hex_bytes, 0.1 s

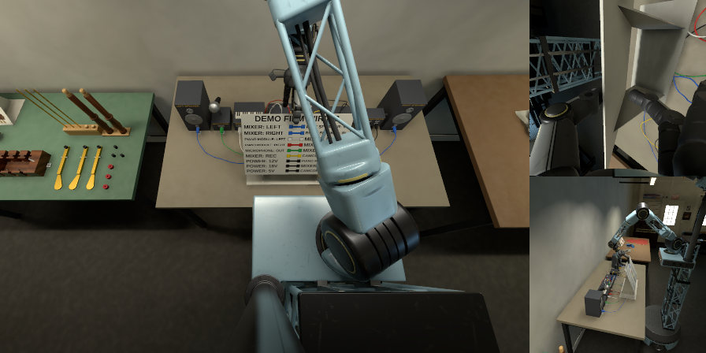R 116 754 541, 0 79 -61, 0 61 79, 34, tips 0 -29 176, 30 122 160, 0 28 178, -30 125 157. Base. Head 0 69. Camera 1104, 0 93 36, 100 0 0

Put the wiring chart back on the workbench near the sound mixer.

7FC7E2792800800800C90800800800800800800800800800800800800800800800800800
